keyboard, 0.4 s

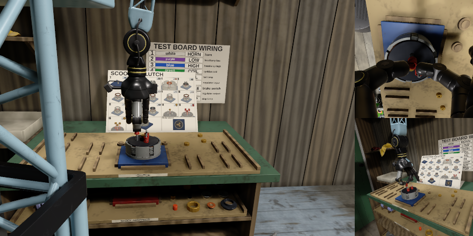R -124 284 838, 0 100 0, -14 0 99, 9, tips 0 -19 158, 30 100 174, 0 13 160, -30 100 173. Camera 405, 1 28 96, 100 -4 0

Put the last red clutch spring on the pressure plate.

> f10 x9
